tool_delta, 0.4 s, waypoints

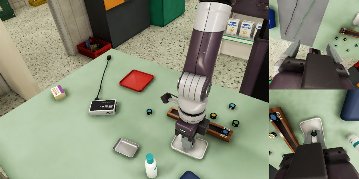R 105 536 364, 0 100 0, -60 0 -80, 20. L 412 344 304, 0 100 0, -83 0 55, 94. Camera 1381, -8 64 76, 99 12 0

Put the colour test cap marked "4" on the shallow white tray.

R500500500500500501511 L500500500
